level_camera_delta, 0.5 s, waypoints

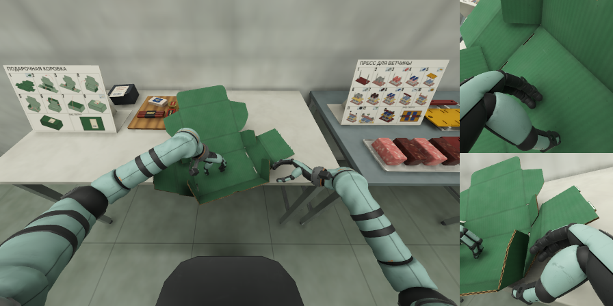R 173 481 292, -87 48 -9, -5 9 99, 46, tips 13 11 105, 20 69 106, 2 71 107. L -63 527 331, -12 99 -6, -90 -14 -42, 45, tips 13 -11 104, 20 -69 105, 5 -68 105. Base. Head 0 43. Camera 1346, 0 78 63, 100 0 0

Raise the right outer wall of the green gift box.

R533469401464490466494t500501500i498497500m501496499 L497513499499500504506t500500500i498490501m499498502 B500500500
